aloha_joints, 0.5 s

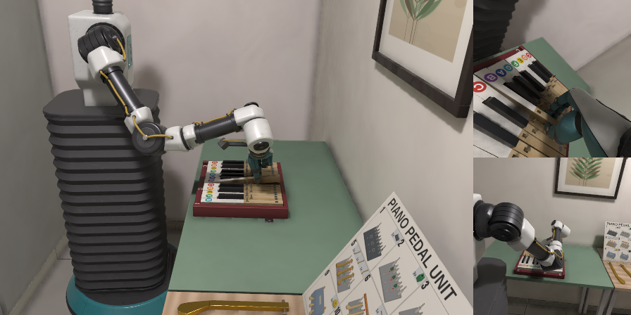R joints 31 31 80 69 -101 -80, 499 -332 60, 11 3 -99, 10 99 4, 8, tips 14 34 124, 23 57 125, 6 57 125, -10 43 56, -22 42 51. Torso joints 354. Base. Camera 334 -1485 665, 8 91 -42, 100 -8 2
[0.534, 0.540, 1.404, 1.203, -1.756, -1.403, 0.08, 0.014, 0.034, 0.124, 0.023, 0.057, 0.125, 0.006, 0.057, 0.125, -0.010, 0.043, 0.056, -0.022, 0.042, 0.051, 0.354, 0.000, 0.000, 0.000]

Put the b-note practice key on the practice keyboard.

[0.533, 0.540, 1.405, 1.202, -1.756, -1.402, 0.13, 0.014, 0.031, 0.124, 0.023, 0.059, 0.125, 0.006, 0.060, 0.125, -0.011, 0.043, 0.056, -0.022, 0.042, 0.050, 0.354, 0.000, 0.000, 0.000]
